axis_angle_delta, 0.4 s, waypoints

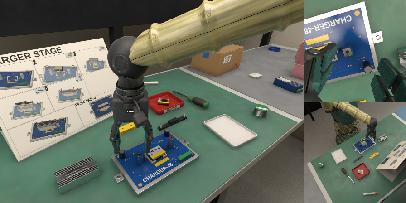R 713 57 85, 0 0 -100, 32 95 0, 66. Base. Camera 341 163 440, 79 -34 -51, -38 -92 3

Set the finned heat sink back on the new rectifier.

position: 0.4 5.2 -0.4; rotation: 0.01 0.00 1.00 42.2
base: 0.0 0.0 0.0
